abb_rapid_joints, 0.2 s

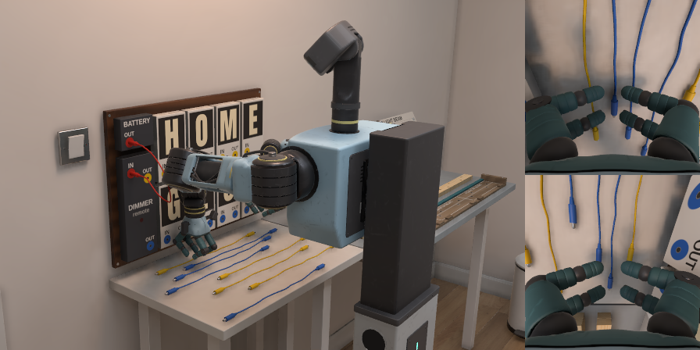R joints 73 57 -84 91 82 -75 28, 520 -288 76, 7 9 -99, 99 10 8, 18, tips 19 -17 109, 19 17 109, -19 17 109, -19 -17 109. L joints 87 2 -117 59 102 -65 55, 531 9 23, 0 0 -100, -100 0 0, 18, tips 19 17 109, 19 -17 109, -19 -17 109, -19 17 109. Torso joints 705. Base. Camera -662 1184 741, 60 -75 -27, -78 -63 1
T_ROB_R: MoveAbsJ [72.5,57.1,-83.6,90.9,82.3,-75.4,27.7], vmax, fine, tool0;
T_ROB_R: g_MoveTo 18.3;
T_ROB_R: Set_thumb [18.6,-17.4,108.8];
T_ROB_R: Set_index [18.6,17.1,108.7];
T_ROB_R: Set_middle [-18.6,17.4,108.8];
T_ROB_R: Set_ring [-18.6,-16.9,108.9];
T_ROB_L: MoveAbsJ [87.1,2.0,-117.1,58.7,102.0,-65.4,54.8], vmax, fine, tool0;
T_ROB_L: g_MoveTo 17.8;
T_ROB_L: Set_thumb [18.6,17.1,109.5];
T_ROB_L: Set_index [18.6,-16.8,109.1];
T_ROB_L: Set_middle [-18.6,-17.0,109.1];
T_ROB_L: Set_ring [-18.6,16.8,109.2];
Set_torso [704.8];
Set_base [0.0,0.0,0.0];

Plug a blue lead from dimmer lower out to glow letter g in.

T_ROB_R: MoveAbsJ [71.2,53.4,-87.2,81.1,80.8,-74.9,27.6], vmax, fine, tool0;
T_ROB_R: g_MoveTo 18.2;
T_ROB_R: Set_thumb [18.6,-17.6,109.0];
T_ROB_R: Set_index [18.6,17.0,108.8];
T_ROB_R: Set_middle [-18.6,17.3,108.9];
T_ROB_R: Set_ring [-18.6,-17.5,109.1];
T_ROB_L: MoveAbsJ [87.2,2.1,-117.0,58.7,102.1,-65.5,54.8], vmax, fine, tool0;
T_ROB_L: g_MoveTo 17.9;
T_ROB_L: Set_thumb [18.6,17.2,109.5];
T_ROB_L: Set_index [18.6,-17.0,109.2];
T_ROB_L: Set_middle [-18.6,-16.9,109.5];
T_ROB_L: Set_ring [-18.6,17.0,109.3];
Set_base [0.1,0.0,0.0];
